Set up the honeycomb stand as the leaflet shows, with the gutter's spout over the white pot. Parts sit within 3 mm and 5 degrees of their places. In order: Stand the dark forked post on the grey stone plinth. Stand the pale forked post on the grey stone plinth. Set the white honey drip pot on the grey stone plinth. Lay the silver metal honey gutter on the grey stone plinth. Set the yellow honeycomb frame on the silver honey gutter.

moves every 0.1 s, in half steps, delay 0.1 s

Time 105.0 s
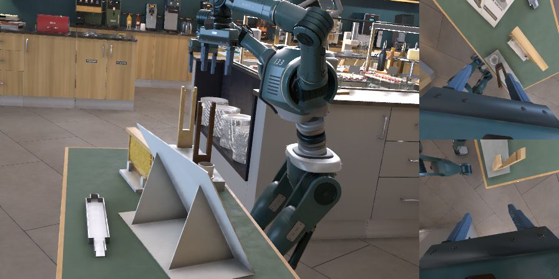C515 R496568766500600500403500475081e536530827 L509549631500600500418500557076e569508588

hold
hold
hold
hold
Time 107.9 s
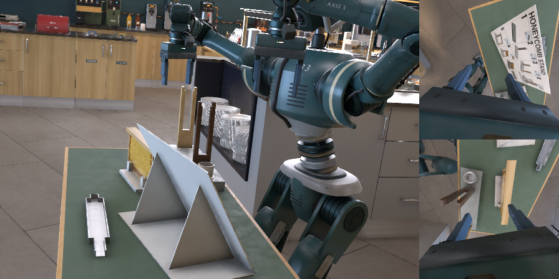C515 R478567650500600500422500437081e490529719 L545548532500600500402500519076e619506516

B509528524
B508525521
B507521518
B506517516
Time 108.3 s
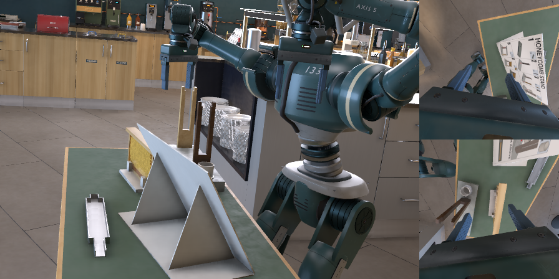C515 R480567631500600500427500432081e487529702 L555548518500600500401500512076e629506507

B505514513
B503510509
B502506505
hold
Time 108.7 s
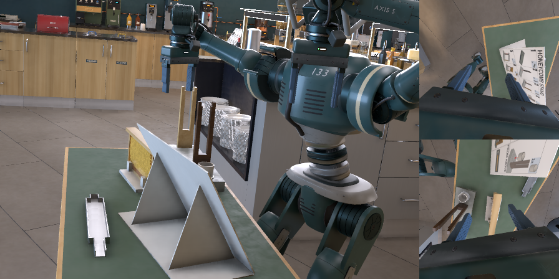C515 R481567621500600500429500430081e486529694 L560548511500600500400500509076e633506503

hold
hold
hold
hold
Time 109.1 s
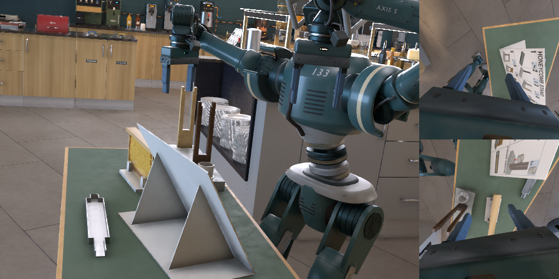C515 R481567621500600500429500430081e486529694 L560547511500600500400500508076e633506503

R493504512499502498500
R482508524498504497500
R465520538495508496500
R449532542495510496492
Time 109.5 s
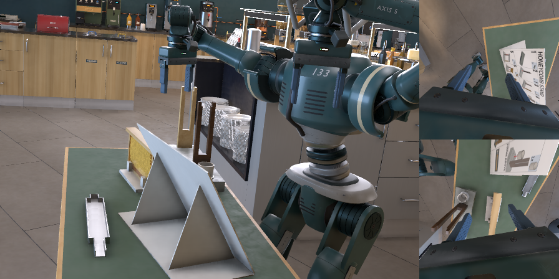C515 R478568626502600498427500432081e487532699 L560547511500600500400500508076e633506503

R433546536494512494500
R421558522491512494500
R418566504491514494500
R419570487491514494500
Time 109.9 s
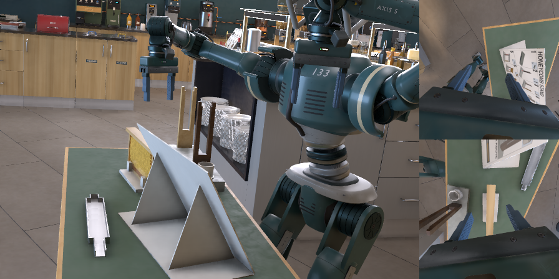C515 R463580631506600492421500439073e489539703 L560547511500600500400500508076e633506503

R422574471491514494500e478502467
R426576458489514495500
R433574447491514497500
R440574439491514497500
